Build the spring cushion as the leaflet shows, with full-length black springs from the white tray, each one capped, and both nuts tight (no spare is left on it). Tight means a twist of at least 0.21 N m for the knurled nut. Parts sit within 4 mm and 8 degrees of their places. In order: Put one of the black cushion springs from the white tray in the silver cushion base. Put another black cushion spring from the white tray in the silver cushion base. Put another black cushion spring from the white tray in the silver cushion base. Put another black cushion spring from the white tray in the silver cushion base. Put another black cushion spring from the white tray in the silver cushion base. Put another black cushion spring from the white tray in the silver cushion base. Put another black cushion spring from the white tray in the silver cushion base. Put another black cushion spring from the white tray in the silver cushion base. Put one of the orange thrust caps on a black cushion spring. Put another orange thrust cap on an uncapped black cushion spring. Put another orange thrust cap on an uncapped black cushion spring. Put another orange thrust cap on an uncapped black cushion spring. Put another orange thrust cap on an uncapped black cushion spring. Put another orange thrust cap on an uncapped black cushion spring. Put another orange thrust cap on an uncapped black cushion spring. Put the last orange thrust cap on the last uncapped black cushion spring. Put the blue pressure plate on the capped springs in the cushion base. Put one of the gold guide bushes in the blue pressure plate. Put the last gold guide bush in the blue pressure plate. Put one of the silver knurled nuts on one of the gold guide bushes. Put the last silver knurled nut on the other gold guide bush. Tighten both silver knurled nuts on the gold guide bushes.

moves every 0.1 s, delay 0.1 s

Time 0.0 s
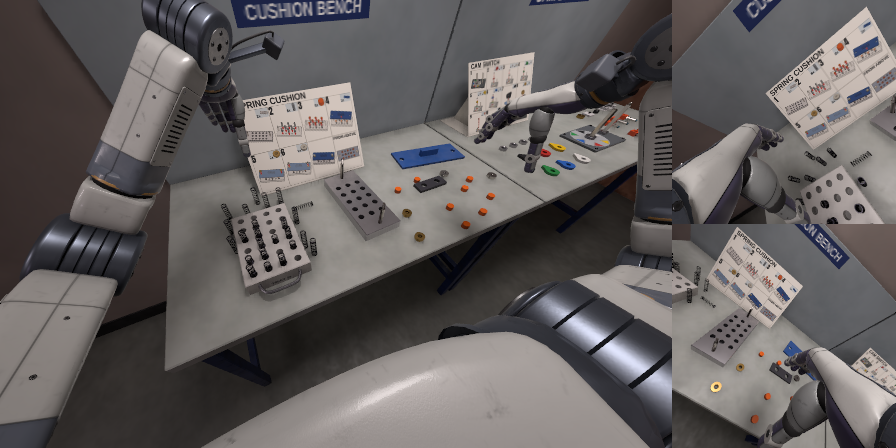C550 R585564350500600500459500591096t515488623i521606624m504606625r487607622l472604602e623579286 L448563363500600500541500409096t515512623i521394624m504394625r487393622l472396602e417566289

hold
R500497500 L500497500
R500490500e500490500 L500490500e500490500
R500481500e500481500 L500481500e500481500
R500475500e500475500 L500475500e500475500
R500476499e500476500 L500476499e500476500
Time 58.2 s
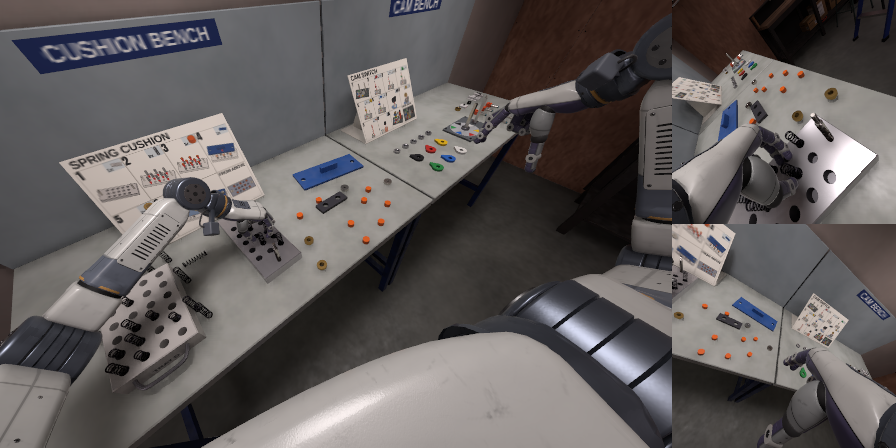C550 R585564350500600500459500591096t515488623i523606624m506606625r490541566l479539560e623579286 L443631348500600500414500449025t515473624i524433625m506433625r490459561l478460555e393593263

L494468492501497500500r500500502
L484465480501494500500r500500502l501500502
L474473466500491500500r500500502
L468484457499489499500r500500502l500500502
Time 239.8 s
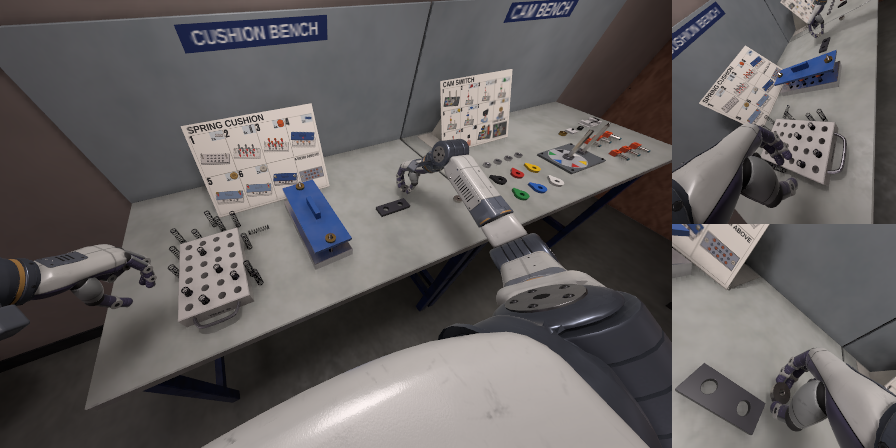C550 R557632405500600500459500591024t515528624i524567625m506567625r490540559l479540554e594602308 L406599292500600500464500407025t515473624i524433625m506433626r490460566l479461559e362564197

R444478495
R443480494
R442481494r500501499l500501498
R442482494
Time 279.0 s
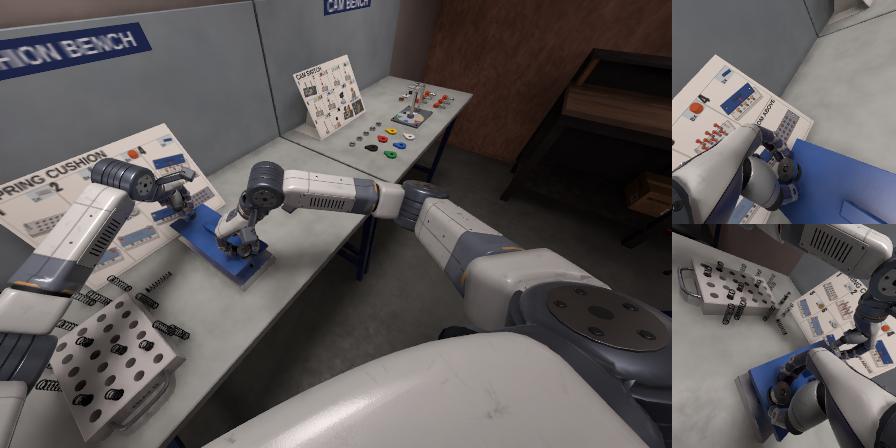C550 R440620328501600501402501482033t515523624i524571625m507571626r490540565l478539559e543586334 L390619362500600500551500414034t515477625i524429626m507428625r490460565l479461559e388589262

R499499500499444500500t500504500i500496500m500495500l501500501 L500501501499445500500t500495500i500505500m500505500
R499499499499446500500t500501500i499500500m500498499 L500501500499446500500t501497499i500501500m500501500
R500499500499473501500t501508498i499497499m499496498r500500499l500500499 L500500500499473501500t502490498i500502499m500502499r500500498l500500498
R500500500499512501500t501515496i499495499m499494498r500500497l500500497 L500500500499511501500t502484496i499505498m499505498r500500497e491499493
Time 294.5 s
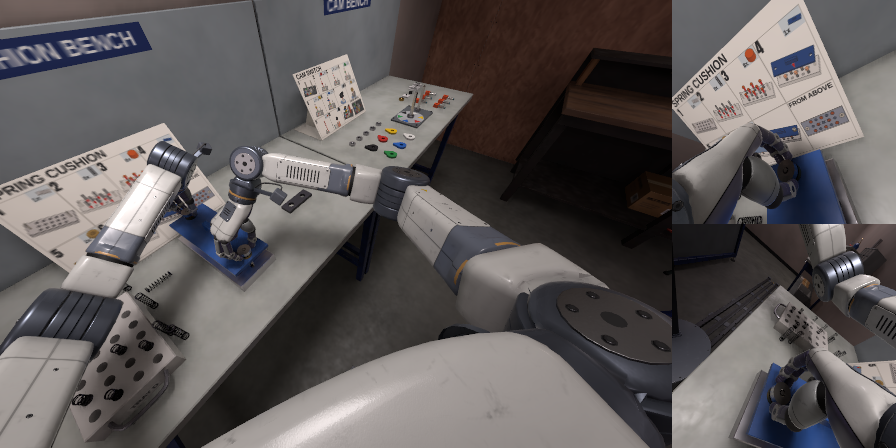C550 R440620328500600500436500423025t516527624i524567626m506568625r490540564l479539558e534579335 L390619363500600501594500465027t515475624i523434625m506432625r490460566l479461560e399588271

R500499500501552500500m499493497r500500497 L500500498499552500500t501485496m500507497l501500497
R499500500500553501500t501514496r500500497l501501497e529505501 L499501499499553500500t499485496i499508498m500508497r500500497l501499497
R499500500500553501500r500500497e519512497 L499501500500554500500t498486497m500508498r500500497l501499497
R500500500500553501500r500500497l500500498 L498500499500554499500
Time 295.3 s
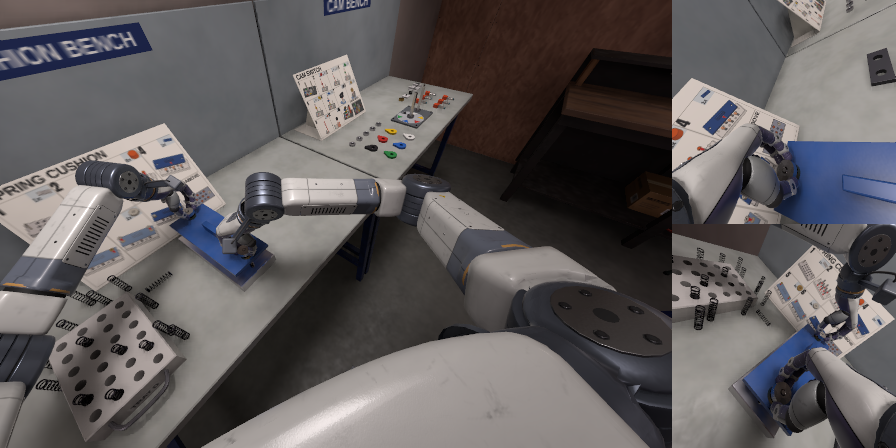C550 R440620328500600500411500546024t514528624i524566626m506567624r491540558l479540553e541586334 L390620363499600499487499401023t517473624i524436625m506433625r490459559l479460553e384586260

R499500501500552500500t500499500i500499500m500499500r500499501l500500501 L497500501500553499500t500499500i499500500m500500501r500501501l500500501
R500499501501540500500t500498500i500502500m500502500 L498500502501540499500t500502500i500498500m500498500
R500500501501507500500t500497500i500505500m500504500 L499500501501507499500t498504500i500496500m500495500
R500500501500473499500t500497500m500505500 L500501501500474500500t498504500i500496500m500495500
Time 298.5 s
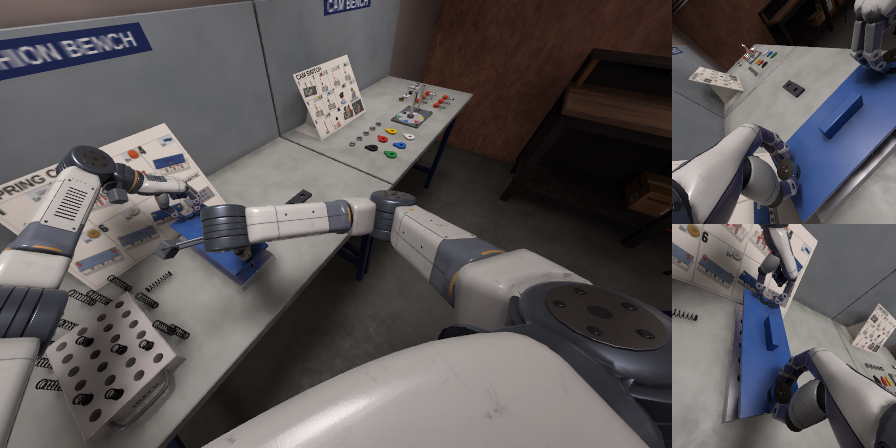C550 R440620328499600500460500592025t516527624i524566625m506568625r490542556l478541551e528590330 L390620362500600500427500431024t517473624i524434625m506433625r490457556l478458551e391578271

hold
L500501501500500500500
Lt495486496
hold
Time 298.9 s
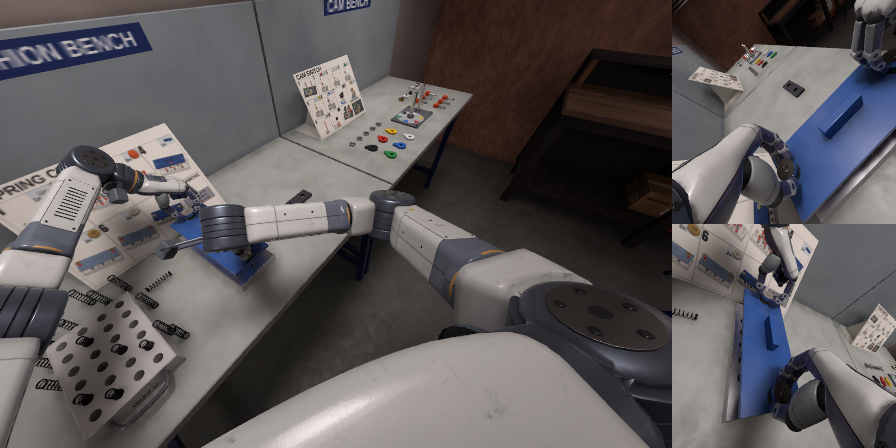C550 R440620328500600500460500592024t516527624i524567625m506567625r490542556l478541551e528590330 L390620362500600500427500431024t516473624i524434625m506433625r490457556l478458551e390578270

hold
Rt501516496m500492497
Rt500508498i500496499m500496499 L500500502t498494498i500502499m500503499
Rt500499500i500501500m500501500 L500499502t500501500i500499500m500499500
R500500502500499500500t500498500i500503500m500502500 Lt500502500i500497500m500498500
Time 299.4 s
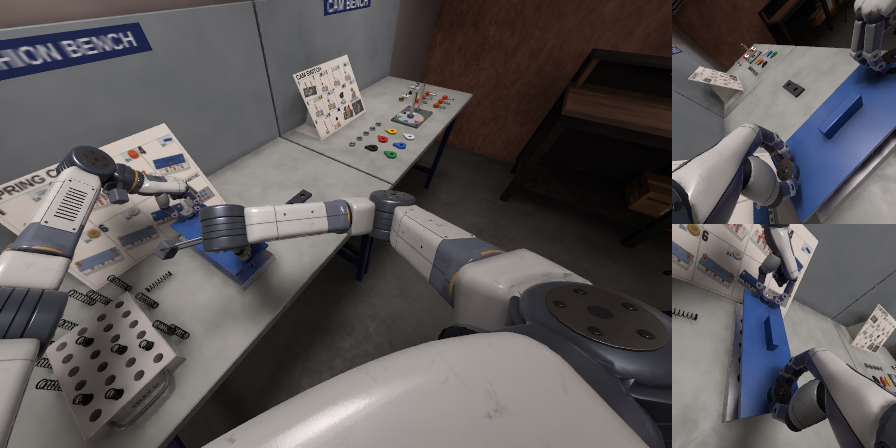C550 R440620328500600500460500592026t516526624i524567625m506568626r490542556l478541551e528590330 L390620362499600500428500431026t515474624i524434625m506432625r490457556l478458551e390578270

R500500501500496500500t500496500i500504500m500504500 L500499502500497499500t500504500i500495500m500496500
R500500501500481500500t500495500i500505500m500505500r500499502l500499502 L501500501500482499500
R500500500499464500500t499496500i500503500m500503500r500499504l500499503 L501500500500464500500i500498500
R500500500499453500500r500497505l501498506 L501501499500453500500
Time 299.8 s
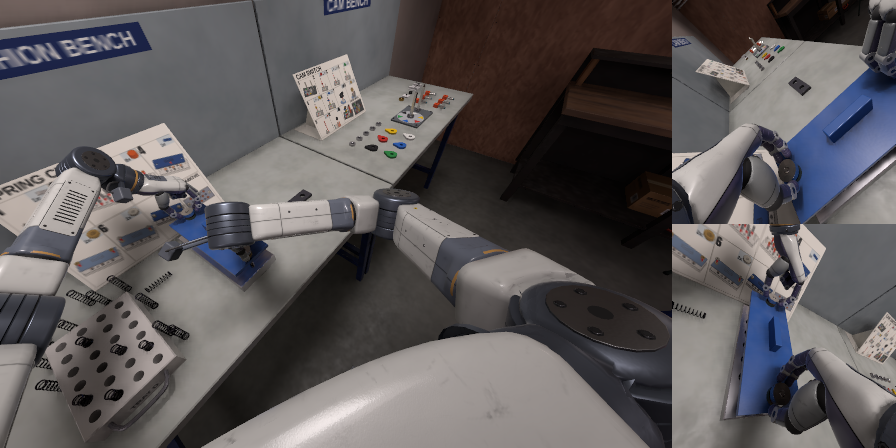C550 R440620328501600500441500581036t516521624i524572625m506573625r490542558l478541552e533589332 L390620362500600499444499417034t515478624i524429625m506428625r490457556l478458551e387582265

R500499499500449500500t499500500r500499506l500500504e536486511 L501499499501449500500t500501500r500502504l500502502
R501499500500447501500l500500502 L501500500500447500500i500499500m500499500r500501503l501503503
R501500501499445501500r500501503l500500502 L501500501500446500500r500502507l501502505
R500500501499445501500r500500502 L501500501500445499500t500501500
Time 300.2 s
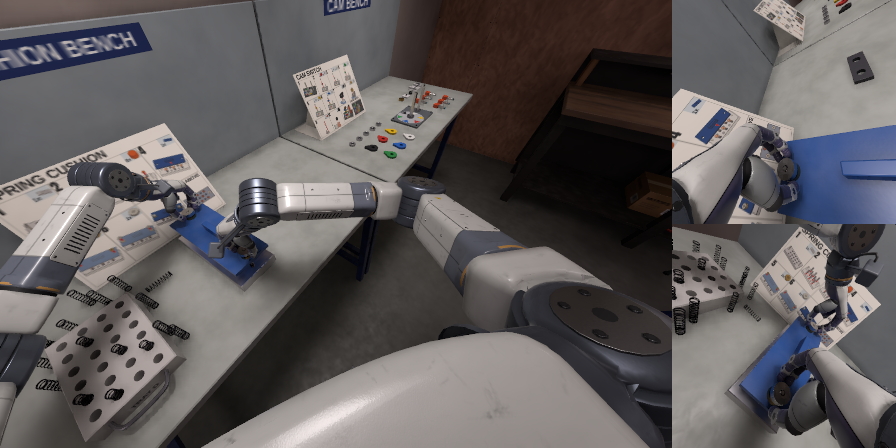C550 R440621328501600500403501526036t515521624i524572625m506573625r490540564l478540557e545584335 L390620362499600499508499400035t515478624i524428625m506428625r490459560l479461554e383587258

R499499501499446501500t500502500i500499500m500498500r500500502l501499503 L500500501501446500500t500500501i500499501r500501505l500500505
R499499500499446501500t500506500i500495500m500495500 L500501500500446500500t500496501i500503501m500504501r500500504
R499499500499446501500m500495500 L500501501500446501500t500495500m500504500r500500502
R499499500499445501500t500505500i500495500m500495500 L500500501499444500500t500494500i500505500m500505500r500500501
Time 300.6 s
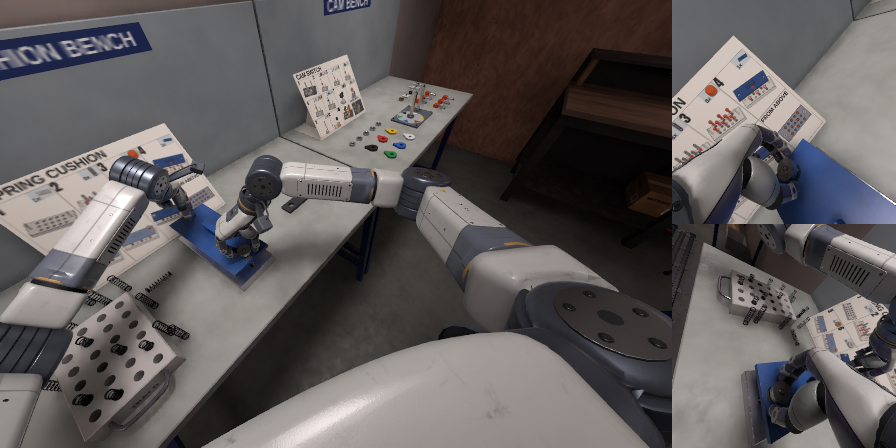C550 R440620328501600500409501458028t515525625i524569625m506569626r490540566l479539559e541581336 L390620362500600501570500428031t515476625i524430626m506430625r490460566l478461559e390589264

R499500500499445501500t500503499i500499500m500499499 L500500501499444500500t500497499i500502499m500501499
R499499500500469501500t501509498i499496499m500497498r500500498l500500498 L500500500499469500500t500493498i499503499m500503499r500500499l500500499
R500500499500508500500t501515496i499493498m500494497r500500497 L500500499499508501500t501486496i499505498m500505498r500500497l501500497e493499495
R501500499501540499500t500516495l501500497 L499500498499540501500t502483495i499508498m500509497
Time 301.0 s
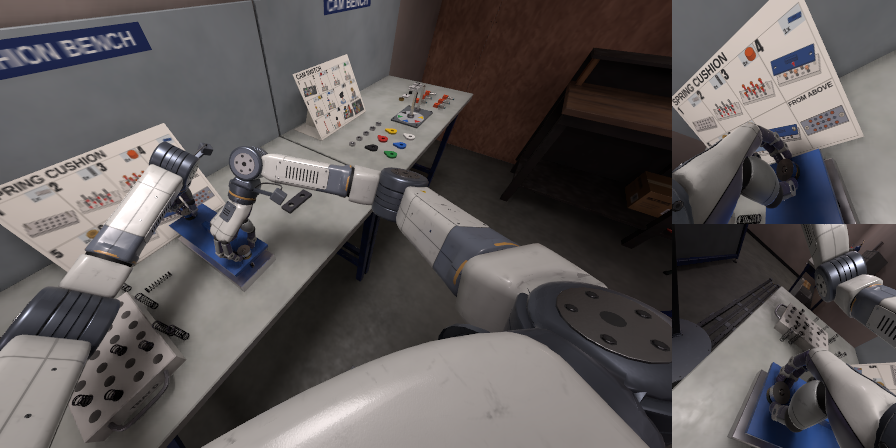C550 R440620328500600500432500426025t516527624i524568625m506567624r490540564l479539558e533580335 L390620362500600501592500461025t515473624i523433625m506432625r490460565l479461558e398588271

R500500499500553500500t500516495i499491498m500492498r500500497 L500500498499553500500t501486496i499505499m500507498r500500497l501499497
R499500499500555500500t502515496r500500497l501501497 L499500499499556499500t500485496i499506499m500508498r500500497l501499497
R499500499500555501500e520511497 L499500499500555499500t499486496e473497473
R499500500500554500500t503516496r500500497l500500498 L499500499500554499500r500500497l500500498
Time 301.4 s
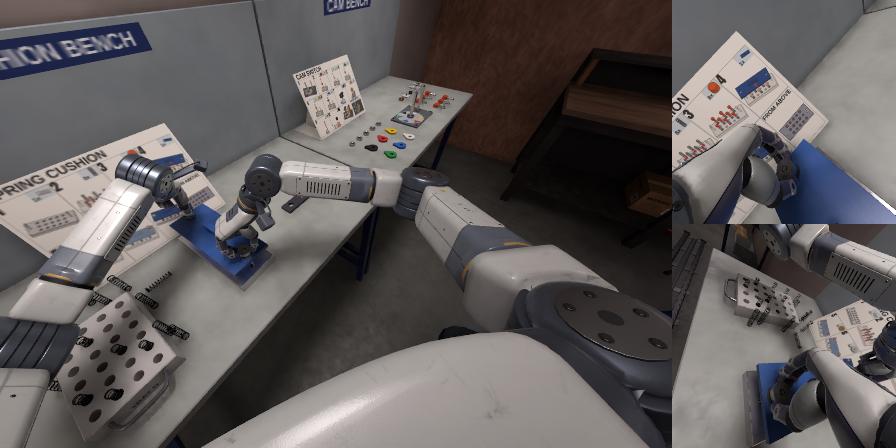C550 R440620328501600500401501486024t514527624i524566625m506566625r491540561l479540555e544581336 L390620362500600500546500411024t517472624i523434625m506432625r490460561l479460554e387589260

R499500500500555501500i498493498m500493498l500500498 L499500499500555499500t498485496l500500498
R499500500500555500500r499501497l500500498 L499500500500555499500r500499497l500500498
R499500500501555500500 L499500500500555499500
R499500500500553500500t501509498i500496499m500496499r500500499 L499500501501553499500t499492498i500503499m500504498r500500499
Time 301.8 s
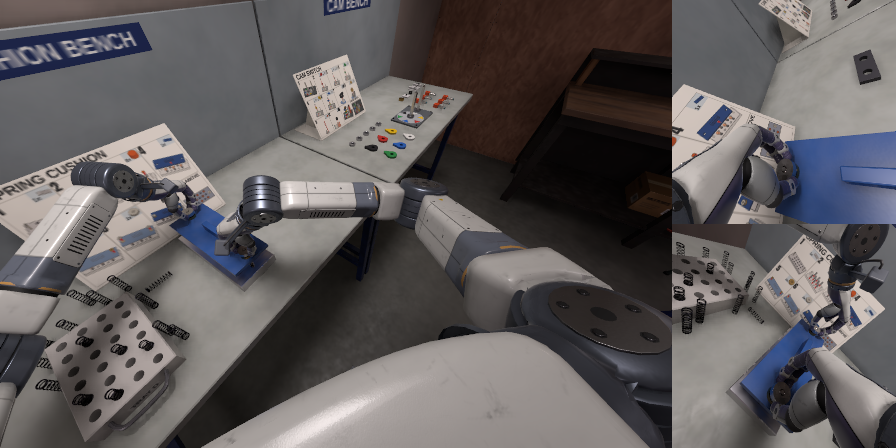C550 R440620328500600499416500554024t514527624i523566625m506566625r490541558l479540552e541587334 L390620362499600499479499402024t516472624i523434625m506432625r490459558l479460552e383585259

R499500501500553500500t500501500i500499500m500499500r501499501l500500501 L498500501500554499500t500499500i500501500m500501500r500501501l500500501
R499500501500539499500t500498500i500502500m500502500 L499500502501540499500t500502500i500498500m500498500e520485530
R500500500501504499500t501496500i500504500m500504500r500500501 L500500502500505499500t500503500i500496500m500496500r500500501
R500501500501470499500t501495500i500506500m500506500r500500502l500500502 L501501501500470499500t499503499i500496500m500495500
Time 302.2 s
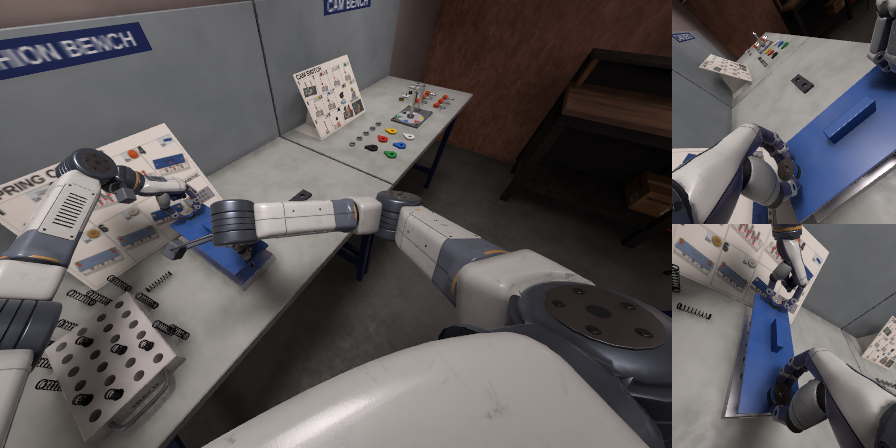C550 R440620328499600499449500586029t514524624i524568625m506568625r491540559l479540553e531591330 L390620362500600500437500423029t517476624i524432625m506430625r491460559l479460553e389581267

R501500500501450499500t501496500r499500503 L501500499500450500500m500497500
R501500500500445499500t501498500r499500504 L502499499501446500500e490520476
R501499500499444500500r500500504l500500502 L502499500501445500500t499501500i500499500r500500502l500500502
R501500501499444500500r500501503 L501500501500445500500t499501501i500499500r500500504l500501504
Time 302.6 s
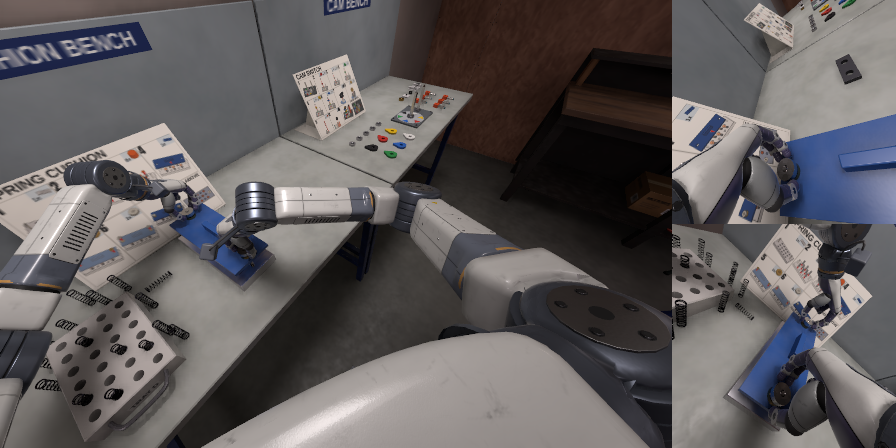C550 R440620328501600500406501535037t515520624i524573625m506573625r490540563l478540555e543586334 L390620362500600500498500400034t516477623i524429625m506427625r491460559l479460554e384588258

R500500501499445501500r500500502l500500502 L500501501500446500500t499502501i500498500
R500500501499446501500t500506500i500495500m500495500r500500502l501499503 L500500501500446500500t499496500i500504500m501504500r499500505l500500505
R499499501499446501500t500505500 L500500500500445500500t499495500i500504500
R499499500499445501500t500505500i500495500m500495500 L500500501500445500500m500504500
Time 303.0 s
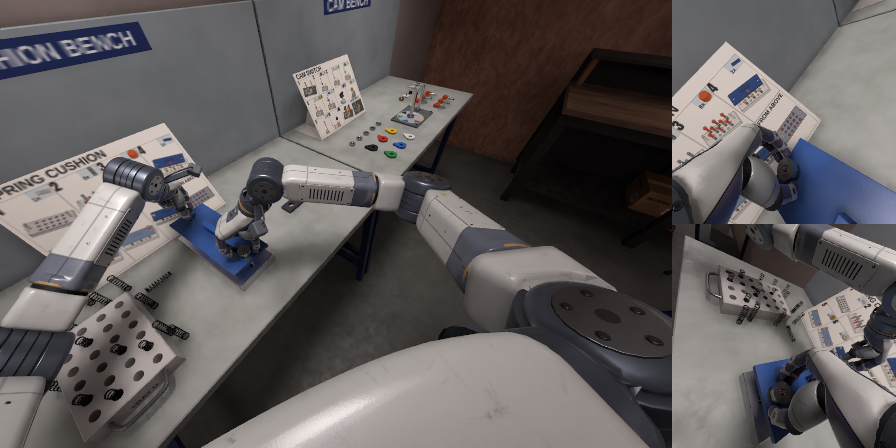C550 R440620328501600500406501467030t515524624i524569625m506569625r490540566l479539559e543582336 L390620362500600500563500422030t515476624i524431625m507430625r490460565l478461559e390591263

R499499500499444500500t500502500i500498500m500499500 L500500501499443500500t500496500i500504500m500505500r500500501
R500500500499453500500t500505499i499498499m500498499 L500500500499453501500i499500500m500501499l501500500
R500500500500487500500t501511497i499495499m500495498r500500497l500501498 L501500500499487501500t502490498i499503500m500503499r500500498l501500498
R500500500500526500500t501517495i499493498m500492497l500500497 L500501499499526501500t503484495i499505498m499507497r500500497e481502484
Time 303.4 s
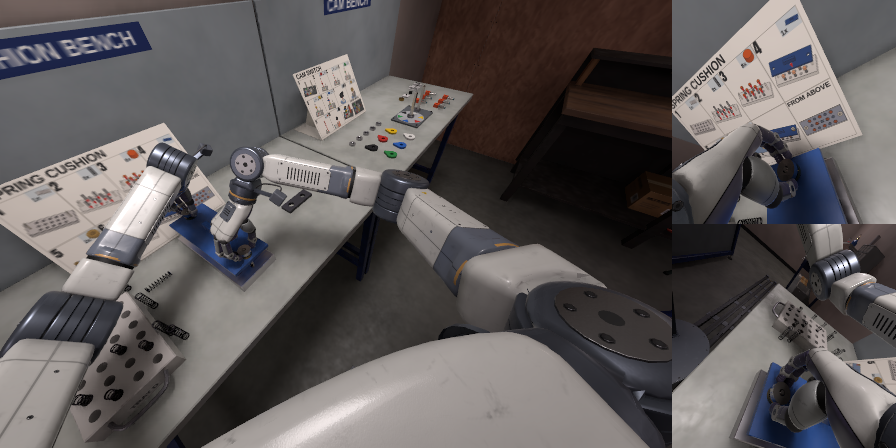C550 R440620328501600500437500422026t516526624i523568625m506567625r490540565l479539559e531581334 L390620362500600501594500466026t514473624i523433625m507431625r490460566l479461559e401589272

R500500499501550500500r500500497l501500497 L500500498499549500500i499507498r500500497l501500497
R500500499500555501500t500515496i499491498m500492497r500500497l501501498 L500500498499555500500t501484495i499508498m500509497r500500497
R499500500500555501500t501515496r500500497l501501498 L500500500499555499500t499485496r500500497l501500497
R499500500500553501500r500500497l500500498 L500500500500554499500t498486496r500500497
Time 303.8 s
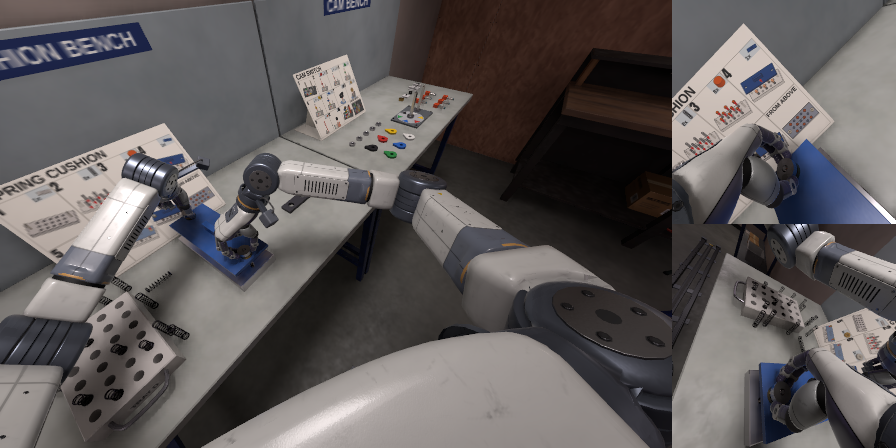C550 R440620328500600500402500478024t515527624i524567625m506567625r491540561l480540555e544582336 L390620362499600500554500416024t517472624i523433625m506432625r490460562l479461556e389591262

R499500500500554500500i499493498r500500497l500500498 L500500500500555499500r500500497l500500498
R499500500500555500500 L499500500500556499500t498485496r500499497l500500498
R499500500500555500500t503516496r499501497l500501498 L499500500500556499500
R499500501500556500500 L499500500500556499500r500499498l500499498
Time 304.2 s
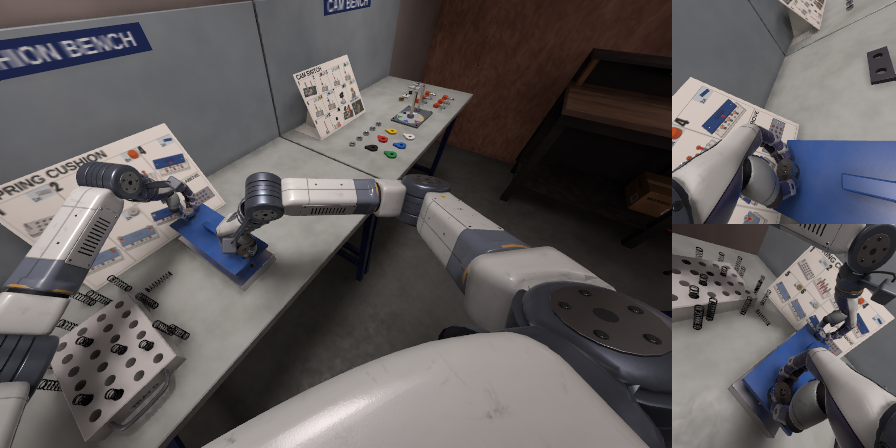C550 R440620328500600500411500546024t514527624i524566625m506567624r490540558l479540553e543585335 L390620362499600499487499401024t516472624i523434625m506433625r490459558l479460553e385588259

R499500501500555500500e462510491 L499500501500555499500
R499499501501552500500m500493498r500501499l500501499 L499500501501552498500
R499499501501536499500 L500499501501537498500r500499499l500499499
R500500501500518499500
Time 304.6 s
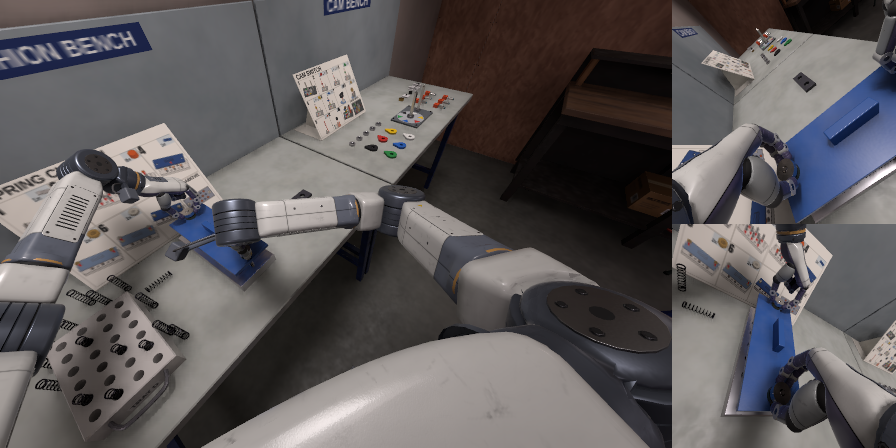C550 R440620328499600500456500590024t514527624i524566625m506567625r490541557l478541551e529589331 L390620362500600500430500429024t516473624i523434625m506433625r490459557l478459552e390579269

R500500501500505499500t504516496r500502499
Lr499499499
hold
Rt503511497i499496499m500495498 Lt499489497i500504499m500505499
